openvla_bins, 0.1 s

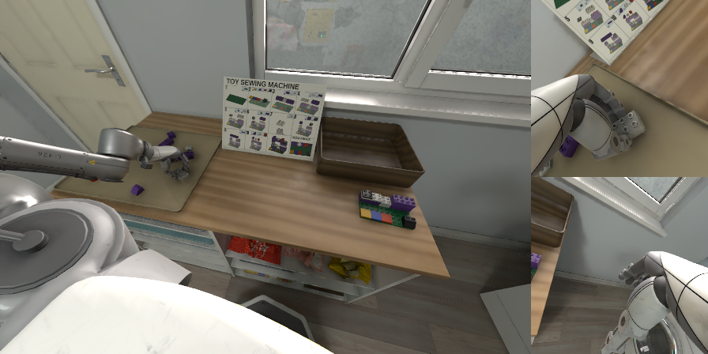R 594 111 282, 0 67 74, 63 -58 52, 104, tips 9 -10 133, 25 112 135, 7 113 135, -11 113 131. L -337 -17 698, 0 67 74, -52 64 -57, 25, tips 15 -29 134, 25 -71 135, 7 -71 135, -11 -45 62. Base. Head 24 48. Camera 534, 0 -67 -74

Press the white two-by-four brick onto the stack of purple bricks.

129 128 128 128 128 128 255 128 128 128 128 128 128 128 128 128 128 128 128 129 128 128 128 128 128 26 128 128 128 128 128 128 128 128 128 128 128 128 128 128 128 128 128
